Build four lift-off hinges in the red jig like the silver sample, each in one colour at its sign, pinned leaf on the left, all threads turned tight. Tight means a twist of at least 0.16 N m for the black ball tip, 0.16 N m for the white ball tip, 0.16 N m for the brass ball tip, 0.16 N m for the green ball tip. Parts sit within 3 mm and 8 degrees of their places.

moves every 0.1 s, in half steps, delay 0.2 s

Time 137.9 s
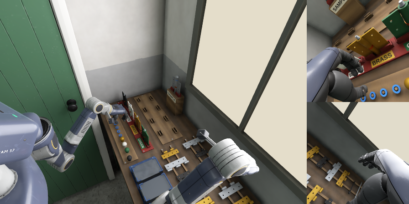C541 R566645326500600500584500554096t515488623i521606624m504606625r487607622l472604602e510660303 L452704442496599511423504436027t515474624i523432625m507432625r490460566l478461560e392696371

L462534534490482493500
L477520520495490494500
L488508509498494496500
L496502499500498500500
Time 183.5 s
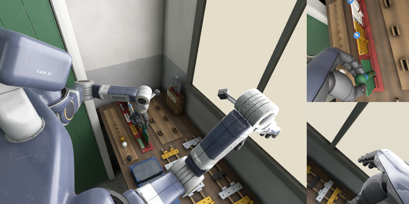C541 R580622344500600500584500554096t515488623i521606624m504606625r487607622l472604602e525638320 L491689417529591472565459436019t516470624i524437626m505436625r490458556l478458551e419637430

L502498504500586500500e486462515
L506500502500604500500t500486496m501505499
L507500500502612501500e486462512
L508500499502614501500
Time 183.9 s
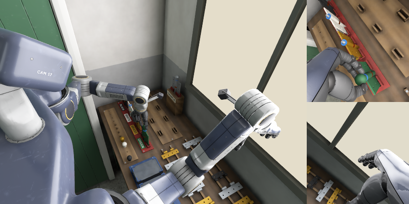C541 R580622344500600500584500554096t515488623i521606624m504606625r487607622l472604602e525638320 L491689418505591459510459409019t517470624i524437626m506437625r490458556l478458551e416630433

L508500496500614500500e488468509
L506500495500614500500e491470508
L506500492501614498500t498486496e495476506
L504500491501614498500e499482504
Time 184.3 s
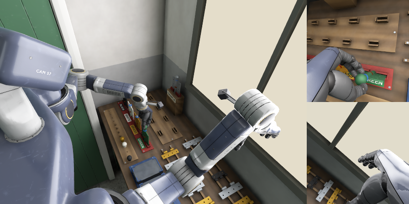C541 R580623344500600500584500554096t515488623i521606624m504606625r487607622l472604602e525638320 L492689418472591470438459433019t517470624i524437626m506436625r490458556l478458551e413623435

L503500490500614500500e505484504
L500500487500616500500e509492502
L498500489498616499500e512496501
L496500489498614499500e517500500
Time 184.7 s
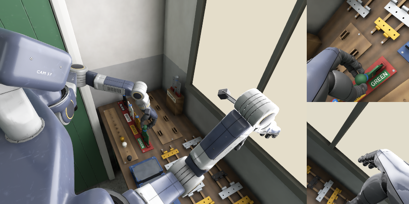C541 R580622344500600500584500554096t515488623i521606624m504606625r487607622l472604602e525638320 L492689417459591497409459493019t516470624i524437626m506436625r490458556l478458551e414619436

L496500489500614500500e519498502
L493500490500614500500e522498501
L492500491500614500500e523502500
L490500493500614500500e524496501
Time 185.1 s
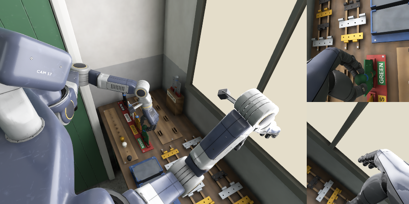C541 R580622344500600500584500554096t515488623i521606624m504606625r487607622l472604602e525638320 L492689416471591529435459564019t516470624i524437626m506436625r490458556l478458551e418618436

L489500494500616500500e524494501
L490500497500612500500e526496499
L491500498499596502500e523494500
L493500500499574502500t499489497i499506498m500504498e517492500
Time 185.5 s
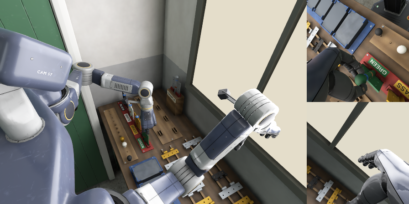C541 R580622344500600500584500554096t515488623i521606624m504606625r487607622l472604602e525638320 L491689416506591540513459590019t516470624i524437626m506436625r490458556l478458551e422617436

L497500500500542500500t500496499i500502499m500501499
L498500499500510500500t500501500i500499500m500499500
L501500496500474500500t500502500i500498500m500498500
L504500495500442500500t500503500i500497500m500497500
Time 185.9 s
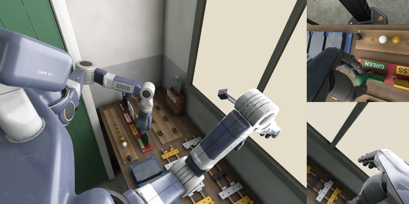C541 R580622344500600500584500554096t515488623i521606624m504606625r487607622l472604602e525638320 L491689416516591537535459584021t516472624i524436626m506436625r490458556l478458551e424616436

L507498498500414500500t500504500i500496500m500496500e488510499
L507498500500396500500t500504500i500495500m500496500r500500503l500501501
L507498500500388500500t499502500r500501504l501502505e480504500
L506498499500386500500t499500500r500500505l500501504
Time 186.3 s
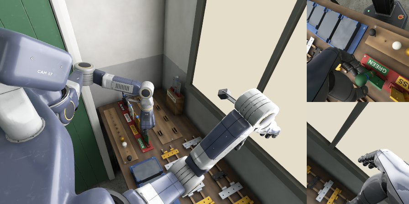C541 R580622344500600500584500554096t515488623i521606624m504606625r487607622l472604602e525638320 L491689417492591540483459590030t516476625i524432626m506431625r490458557l478459551e421618436

L506498502501386498500r500500504l500501503e480500500
L505500504501386498500i499500500r500500503l500500502
L504498505500386500500e483500500
L504498505500386500500r500500502l500500502
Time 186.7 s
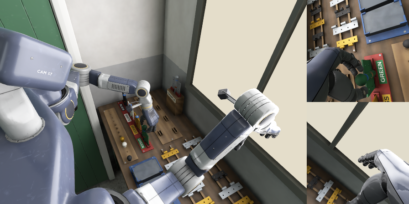C541 R580622344500600500584500554096t515488623i521606624m504606625r487607622l472604602e525638320 L492689417463591516416459537031t515476625i524430626m506430625r490458563l478460556e416618436

L500498507500386500500e491504498
L498500506500386500500l500500502
L495500506500386500500r500501501l501500501e500512497
L495498504500386500500l501500501e504512498
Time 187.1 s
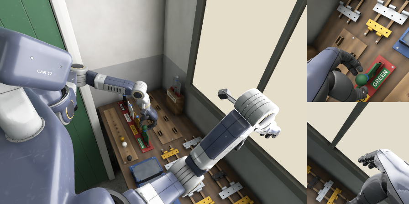C541 R580622344500600500584500554096t515488623i521606624m504606625r487607622l472604602e525638320 L492690417463591482417459461031t515476625i523430626m506430625r490458564l478460558e413620435

L492498504500386500500r500501501
L493498502500386500500r500501501
L492498501502386501500e516526495
L491500498502386501500
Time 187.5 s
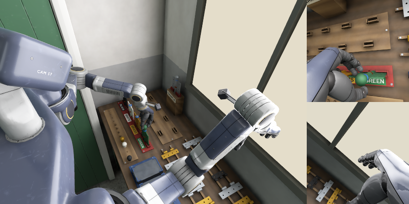C541 R580622344500600500584500554096t515488623i521606624m504606625r487607622l472604602e525638320 L491689418485591462466459416031t515476625i523430626m506430625r490459565l479460559e413624434

L491500496500386500500e523534490
L491498496500390500500t500495500i500505500m500504500e524534488
L492498494500406500500m500505500e521532489
L494500495500426500500t500495500i500506500e516528489
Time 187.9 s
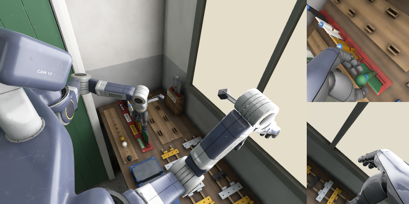C541 R580622344500600500584500554096t515488623i521606624m504606625r487607622l472604602e525638320 L491689418518591463540459418029t515475625i523431626m506431625r490460566l479460559e417631432

L495500496502458501500t500500499i500506500m500505500
L498500499502484501500t501500500i500506500m500505500
Li500501499m500505500
L500498497t501499500i500502499m499500500
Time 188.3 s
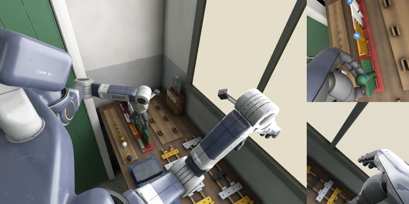C541 R580622344500600500584500554096t515488623i521606624m504606625r487607622l472604602e525638320 L491689418530592473567460438022t514475625i524438626m506438625r490460566l479460559e419635431

Lt501492498i500504499m500501499r500500499
Lt501487497i499507499m500503498r500500497l500500498
L500498497500506500500t501486497i499508498m500505498
L501500498500530500500i498509498m500506498r500500497l501500497
L504500501498558499500t501487497i498510497r500500497
